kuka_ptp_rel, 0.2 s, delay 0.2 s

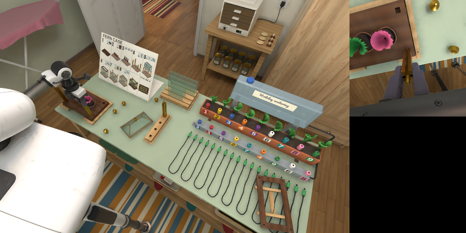R joints -99 93 75 123 -101 -101 167, 551 236 150, 0 0 -100, -23 -97 0, 18. Torso joints 608. Base. Camera 118 -395 916, 54 15 -83, 29 -96 1

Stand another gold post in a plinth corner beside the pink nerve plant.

GRIP(33.5)
